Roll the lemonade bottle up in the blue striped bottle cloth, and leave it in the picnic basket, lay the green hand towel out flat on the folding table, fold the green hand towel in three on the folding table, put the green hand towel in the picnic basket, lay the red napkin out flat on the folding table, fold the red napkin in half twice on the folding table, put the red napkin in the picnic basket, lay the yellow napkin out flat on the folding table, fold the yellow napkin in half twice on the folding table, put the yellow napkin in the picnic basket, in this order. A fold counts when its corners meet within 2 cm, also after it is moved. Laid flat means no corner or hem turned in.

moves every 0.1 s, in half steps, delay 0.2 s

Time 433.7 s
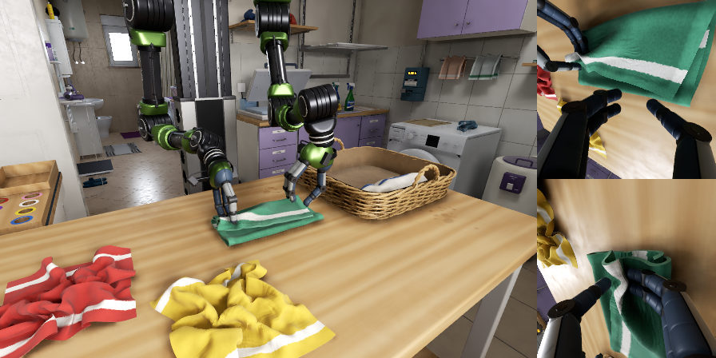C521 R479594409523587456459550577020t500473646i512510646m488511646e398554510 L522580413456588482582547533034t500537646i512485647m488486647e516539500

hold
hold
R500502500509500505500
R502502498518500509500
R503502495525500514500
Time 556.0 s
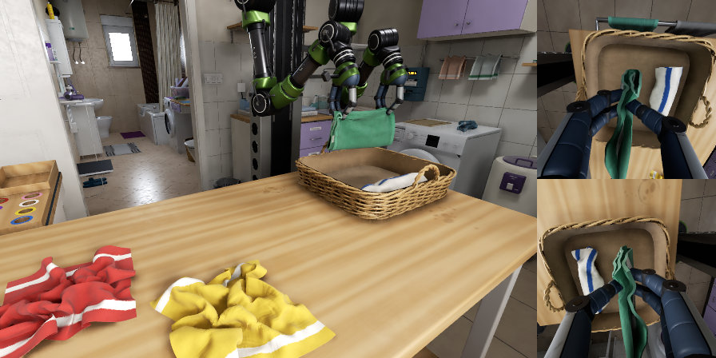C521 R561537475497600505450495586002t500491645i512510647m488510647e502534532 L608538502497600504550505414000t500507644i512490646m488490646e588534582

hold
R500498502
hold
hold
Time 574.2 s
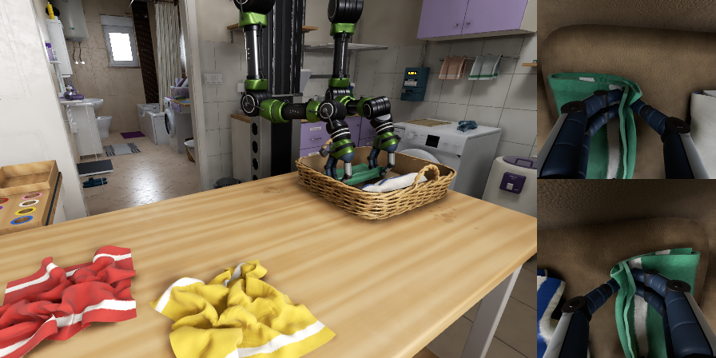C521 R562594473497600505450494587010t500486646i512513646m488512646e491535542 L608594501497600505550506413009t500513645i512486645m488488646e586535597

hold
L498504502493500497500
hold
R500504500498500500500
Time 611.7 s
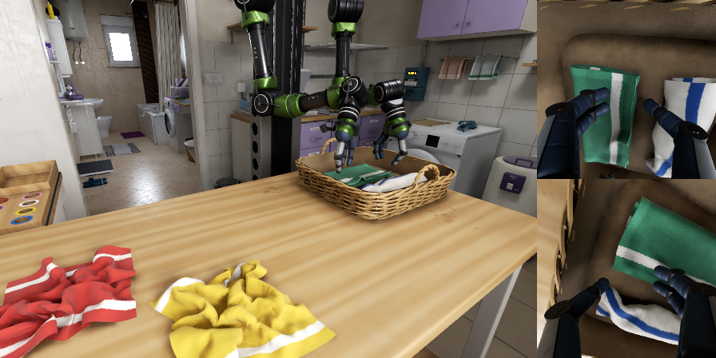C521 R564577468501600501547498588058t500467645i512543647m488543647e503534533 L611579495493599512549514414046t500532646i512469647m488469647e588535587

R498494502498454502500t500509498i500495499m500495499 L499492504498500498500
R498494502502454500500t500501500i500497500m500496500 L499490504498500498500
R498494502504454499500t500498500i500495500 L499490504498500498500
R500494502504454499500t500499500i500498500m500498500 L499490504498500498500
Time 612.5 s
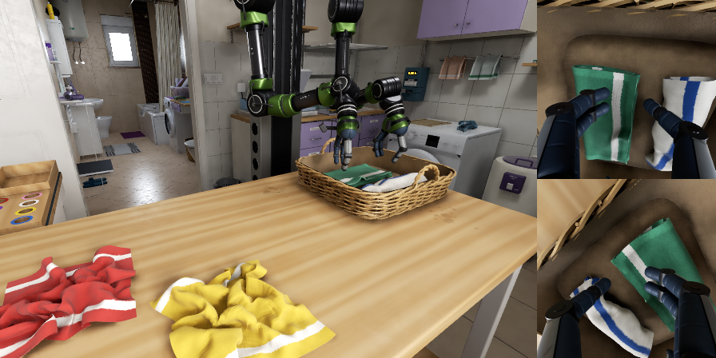C521 R564575468499600503498497600045t500469645i512532646m488532646e498535537 L611577496494599510549511414046t500532646i512469647m488469647e587535589

R499496504506454499500 L498490502
R501496504506454499500 L498492502
R500496502504454499500 L498492502498500498500
R500496502504456501500 L498492502
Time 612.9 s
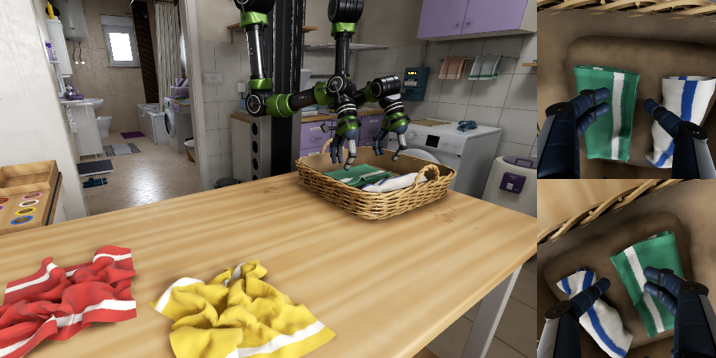C521 R564575469497600505473494596045t500469645i512531646m488531646e496535538 L611576496495600508549510414046t500532646i512469647m488469647e587535589

R498496502502468500500
R498498502502480500500
hold
hold
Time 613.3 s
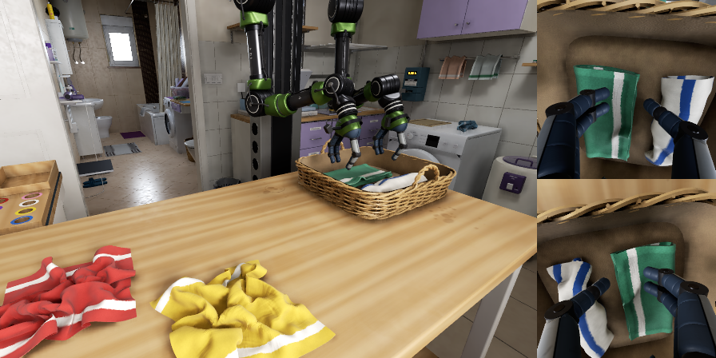C521 R564574469496600507453492588045t500469645i512531646m488531646e496535538 L611575496496600508549509413046t500532646i512469647m488469647e587535590

L500498502
R500498502
R500494502 L498494502
R498470498498504498500 L496470499498500498500
R493444495495506497500 L493444495495500497500
R486424490493512497500 L488424490493502495500
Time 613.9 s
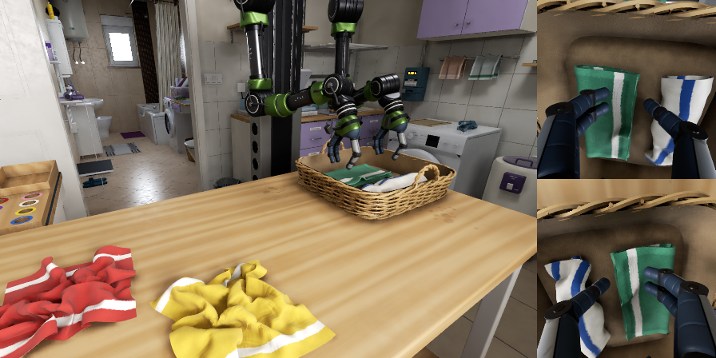C521 R564574469496600507451492587045t500469645i512531646m488531646e495535538 L611574496496600508549509414046t500532646i512469647m488469647e587535590

R479420485491514495500 L479420485491504495500
R470422479489518496500 L468422477491506495500
R463430474489520496500 L461430470491506495500
R470450479 L467450475493504497500
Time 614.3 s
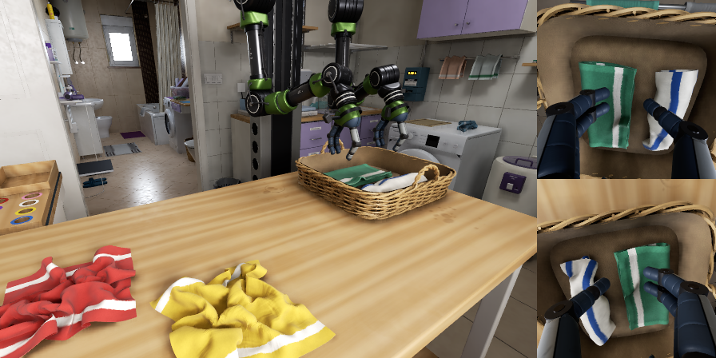C521 R563565468498600504455495589045t500469645i512531646m488531646e496535537 L610565494498600504549505413046t500532646i512469647m488469647e587535588

R482472487496510499500
hold
L496496501
hold
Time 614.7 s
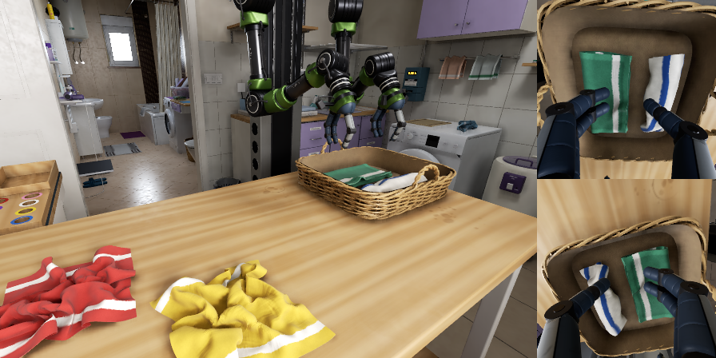C521 R558556464500600500463500593045t500469645i512531646m488531646e496535537 L605556490500600501547501412046t500532646i512469647m488469647e587534584

hold
hold
B500497500
B500491500
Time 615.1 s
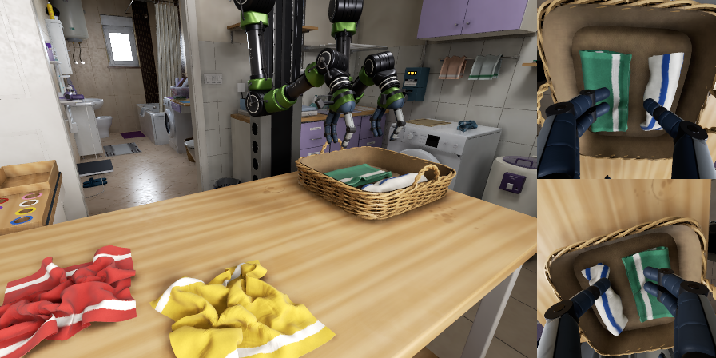C521 R558556464500600499464500593045t500469645i512531646m488531646e496535537 L605556490500600500547500412046t500532646i512469647m488469647e587534584

B500483500
B500476500
B499469500
B499463500
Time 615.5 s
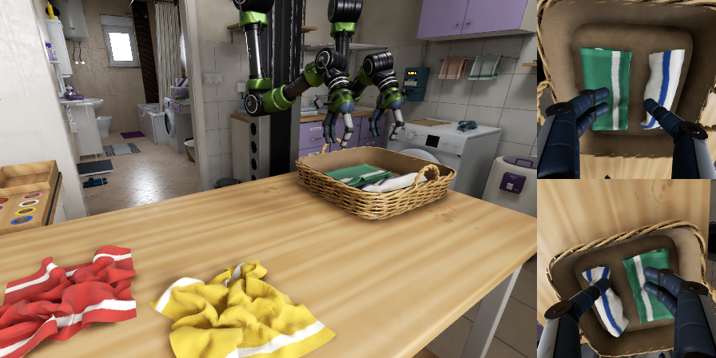C521 R556555462499600499464501593045t500469645i512531646m488531646e493535535 L602556489499600500547500412046t500532646i512469647m488469647e584534582

L496498501 B499458499
B500453499
B500447500
B500443500
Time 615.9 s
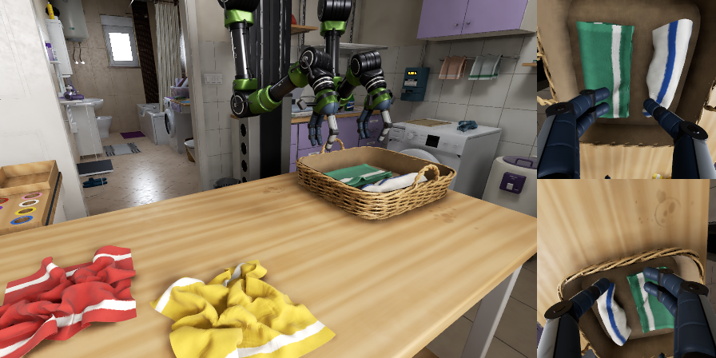C521 R542556455500600499464501593045t500469645i512531646m488531646e480535528 L588556481500600500547500411046t500532646i512469647m488469647e571534575

B499439500
B499436499
B499433499
B499432499
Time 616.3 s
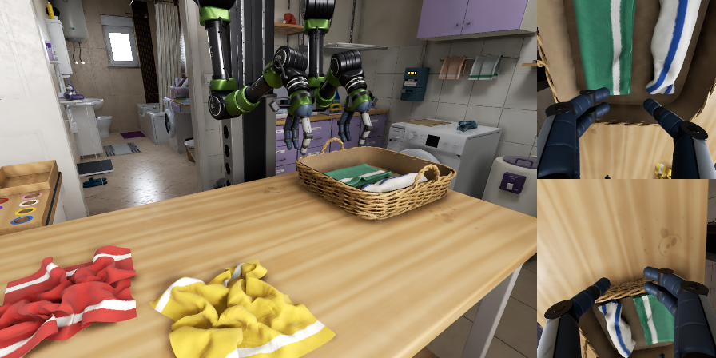C521 R522556443500600499464500593045t500469645i512531646m488531646e460535516 L568556469500600500546501411046t500532646i512469647m488469647e551534563

B499430500
B499429500
B499430500
B499431499
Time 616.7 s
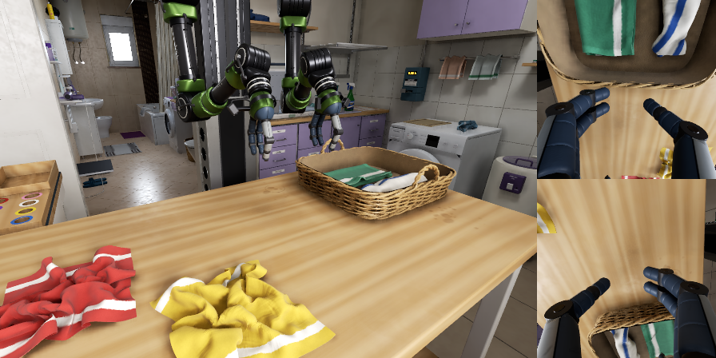C521 R496556429500600499464500593045t500469645i512531646m488531646e434535502 L543556455500600500546500411046t500532646i512469647m488469647e525534549

B499432499
B500434499
B500438500
B499442500
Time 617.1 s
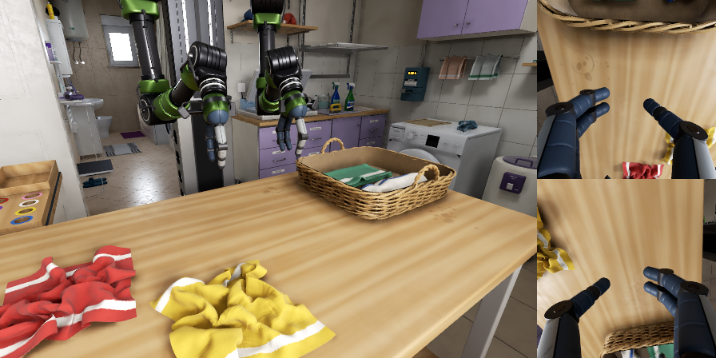C521 R470556414500600499464500593045t500469645i512531646m488531646e408535487 L517556440500600500546500411046t500532646i512469647m488469647e500534534

B499446500
B499450499
B500455500
B500461500
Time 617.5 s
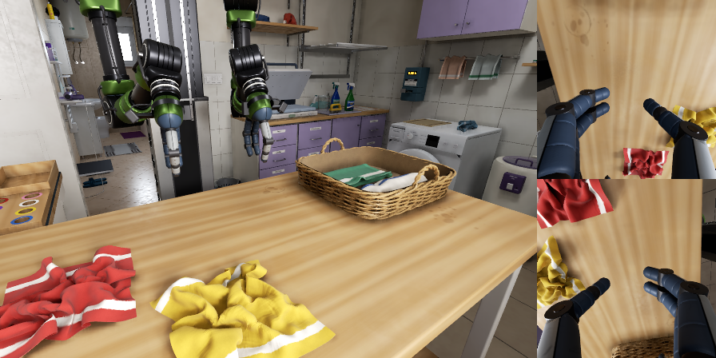C521 R447556401500600500464500593045t500469645i512531646m488531646e387535475 L494556428500600501546501411046t500532646i512469647m488469647e478534522

B500467500
B499473499
B500480500
B500487500
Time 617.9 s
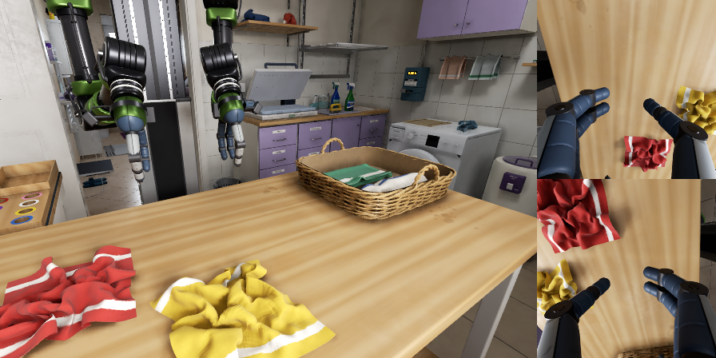C521 R432556393500600500464500593045t500469645i512531646m488531646e372535467 L479556419500600501546500411046t500532646i512469647m488469647e463534514

hold
hold
hold
hold
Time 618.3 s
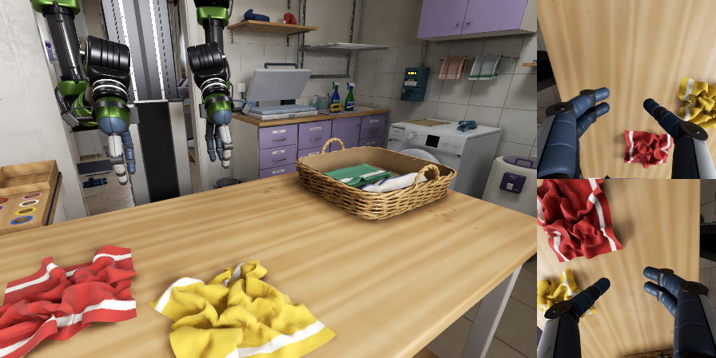C521 R427556390500600500464500593045t500469645i512531646m488531646e366535464 L474556416500600501546500411046t500532646i512469647m488469647e457534511

hold
hold
R475500484500504498500 L471500483500502500500
R456502469500508498500 L445502464
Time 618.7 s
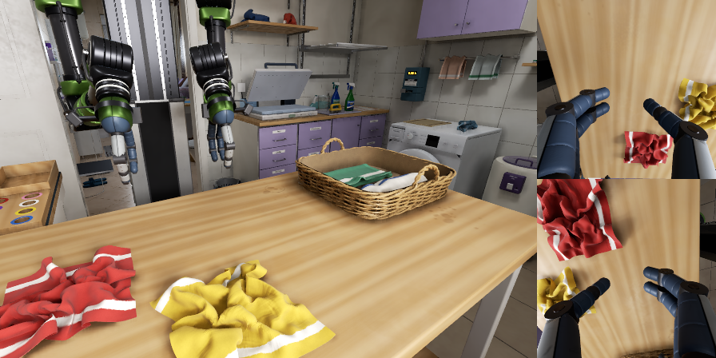C521 R428556390500600499464500593045t500469645i512531646m488531646e366535464 L475556417500600500546500411046t500532646i512469647m488469647e458534511

R440506457502512498500 L427504451498504502500
R433508452502514498500 L418508445498506502500
R429512451502514498500 L416510443498506502500
R429514453502514498500 L414512443498506502500
